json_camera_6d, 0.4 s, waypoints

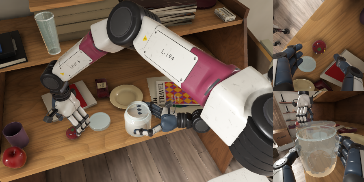R 12 111 944, -99 0 16, 12 -70 70, 94, tips 0 -58 145, 23 54 147, 0 54 147, -23 54 147. L -244 118 896, 1 71 71, -87 -34 35, 87, tips 0 52 145, 23 -52 147, 0 -52 147, -23 -53 147. Camera 1477, -1 -71 -71
{"right": {"position": [0.012, 0.111, 0.944], "rotation": [-0.110, -0.712, -0.694, 0.118, -0.703, 0.702], "gripper": 0.094, "thumb": [0.000, -0.058, 0.145], "index": [0.023, 0.054, 0.147], "middle": [0.000, 0.054, 0.147], "ring": [-0.023, 0.054, 0.147]}, "left": {"position": [-0.244, 0.118, 0.896], "rotation": [-0.488, 0.620, -0.615, -0.873, -0.340, 0.350], "gripper": 0.087, "thumb": [0.000, 0.052, 0.145], "index": [0.023, -0.052, 0.147], "middle": [0.000, -0.052, 0.147], "ring": [-0.023, -0.053, 0.147]}}

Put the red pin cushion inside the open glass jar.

{"right": {"position": [0.012, 0.112, 0.944], "rotation": [-0.112, -0.712, -0.694, 0.118, -0.703, 0.702], "gripper": 0.079, "thumb": [0.000, -0.016, 0.141], "index": [0.023, 0.033, 0.147], "middle": [0.000, 0.033, 0.147], "ring": [-0.023, 0.034, 0.147]}, "left": {"position": [-0.245, 0.122, 0.901], "rotation": [-0.488, 0.620, -0.615, -0.873, -0.341, 0.349], "gripper": 0.080, "thumb": [0.000, 0.048, 0.145], "index": [0.023, -0.048, 0.146], "middle": [0.000, -0.049, 0.146], "ring": [-0.023, -0.049, 0.147]}}
